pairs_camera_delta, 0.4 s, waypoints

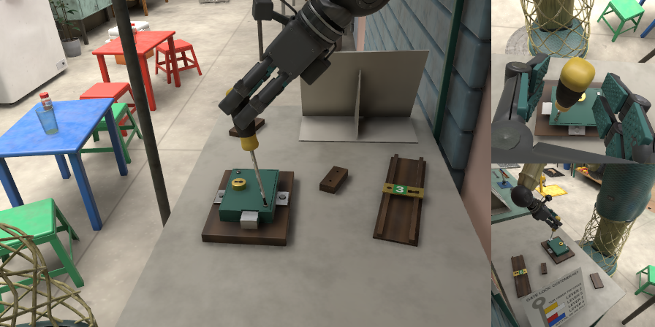R 1 -91 647, -61 59 53, 35 -41 85, 62. Camera 1276, -8 -85 -52

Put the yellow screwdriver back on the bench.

position x=-1 y=-3 z=+7 rotation rx=-8.5 ry=-29.6 rz=-10.5
